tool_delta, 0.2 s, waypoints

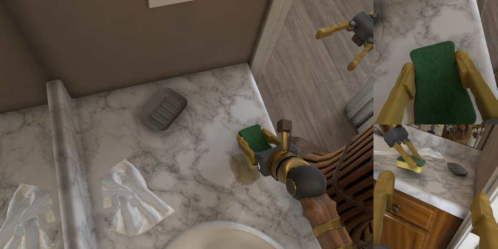R 396 701 538, -83 8 -55, -55 1 84, 100. L 189 783 322, -28 66 70, 93 0 36, 48. Camera 841, 3 91 42, 100 -3 0

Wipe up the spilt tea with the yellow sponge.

R500500500500500500500 L474502500504499495499
